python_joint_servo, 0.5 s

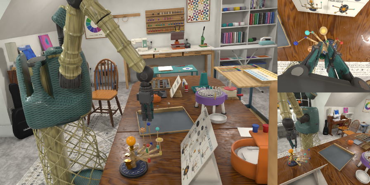R joints 169 26 -39 124 -23 -33 12, 440 -604 1056, 0 1 -100, -60 -80 -1, 18. Torso joints 678. Base. Camera 132 -1646 1560, 24 92 -32, 96 -27 -8
arm.servo_j([2.954, 0.461, -0.684, 2.161, -0.403, -0.577, 0.205])
arm.gripper.move(0.018)
torso.move(0.678)
base.move(0.000, 0.000, 0.000)

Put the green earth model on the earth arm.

arm.servo_j([2.800, 0.518, -0.720, 2.133, -0.324, -0.427, 0.084])
arm.gripper.move(0.000)
